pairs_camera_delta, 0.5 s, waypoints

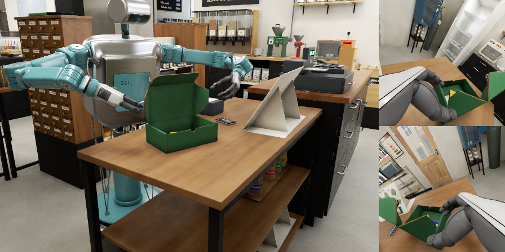R -205 -85 1076, 54 18 82, 68 48 -55, 63, tips 15 7 125, 21 86 126, 4 86 125. L 120 -150 1289, -88 46 -11, -38 -54 75, 63, tips 15 -8 125, 21 -86 125, 4 -86 125. Base. Camera 425, 0 -95 -30

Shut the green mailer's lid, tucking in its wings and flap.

R: position x=-15 y=-23 z=+18 rotation rx=+10.8 ry=+12.6 rz=+11.6 grip=+1 thumb thumb_x=+0 thumb_y=+0 thumb_z=+0 index index_x=+0 index_y=+0 index_z=+0 middle middle_x=+0 middle_y=+0 middle_z=+0 | L: position x=-16 y=-24 z=+17 rotation rx=+10.9 ry=-17.2 rz=+2.8 grip=+1 thumb thumb_x=+0 thumb_y=+0 thumb_z=+0 index index_x=+0 index_y=+0 index_z=+0 middle middle_x=+0 middle_y=+0 middle_z=+0 | base forward=+0 left=+0 turn_left=+0.0
